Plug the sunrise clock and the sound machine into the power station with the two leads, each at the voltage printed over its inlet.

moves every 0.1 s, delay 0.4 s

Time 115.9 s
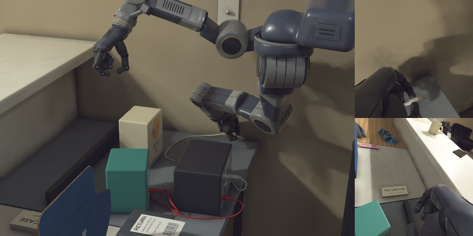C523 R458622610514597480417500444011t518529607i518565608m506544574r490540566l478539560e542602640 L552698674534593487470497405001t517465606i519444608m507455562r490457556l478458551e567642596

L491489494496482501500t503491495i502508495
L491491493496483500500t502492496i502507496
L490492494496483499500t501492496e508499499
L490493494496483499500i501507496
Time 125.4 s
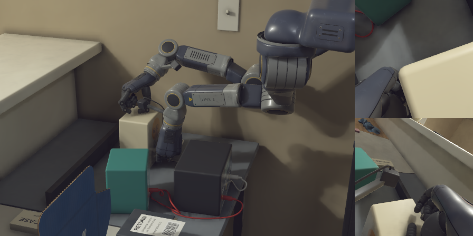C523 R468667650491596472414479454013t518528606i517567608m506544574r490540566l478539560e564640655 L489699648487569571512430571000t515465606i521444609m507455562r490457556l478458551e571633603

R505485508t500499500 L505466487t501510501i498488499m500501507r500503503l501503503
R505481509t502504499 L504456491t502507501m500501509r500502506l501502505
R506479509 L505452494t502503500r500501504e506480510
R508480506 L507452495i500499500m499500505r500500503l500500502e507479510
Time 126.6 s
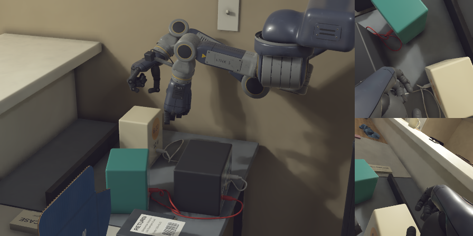C523 R475651654490596472414478455018t517524606i517570608m506544574r490540566l478539560e566640658 L495659640487569571512430571018t517477607i517430608m506457574r490460564l478461558e582619608

hold
R501499498
hold
hold
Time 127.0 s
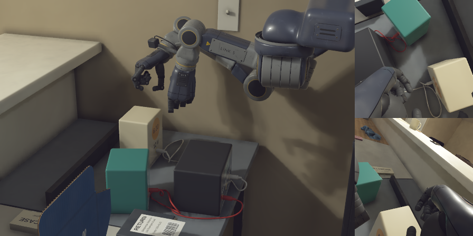C523 R478649652490596472414478455018t516524606i517570608m506544574r490540566l478539560e567642657 L498649638487570571512430571018t517477607i517430608m506457574r490460566l479461560e583616609

hold
hold
hold
hold
hold
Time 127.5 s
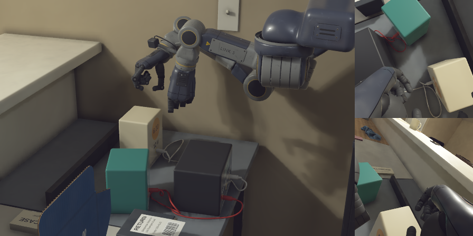C523 R479648652491596472414478455018t516524606i517570608m506544574r490540566l478539560e567642657 L498649638487569571512430571018t517477607i517430608m506457574r490460566l479461560e583616609

hold
hold
hold
hold
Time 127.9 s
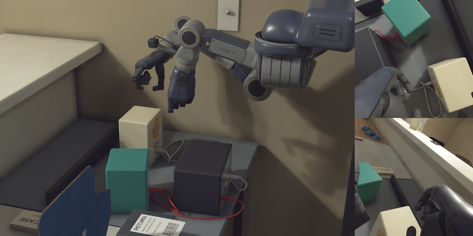C523 R479649652491596472414478455018t516524606i517570608m506544574r490540566l478539560e567642657 L498649638487569571512430571018t517477607i517430608m506457574r490460566l479461560e583616609

hold
hold
hold
hold
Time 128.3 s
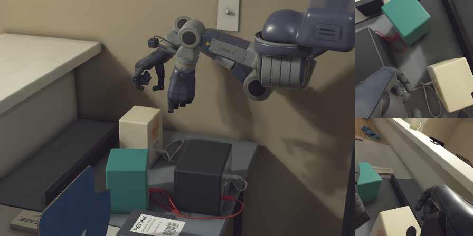C523 R479649652491596472414478455018t516524606i517570608m506544574r490540566l478539560e567642657 L498649638487569571512430571018t517477607i517430608m506457574r490460566l479461560e583616609

done
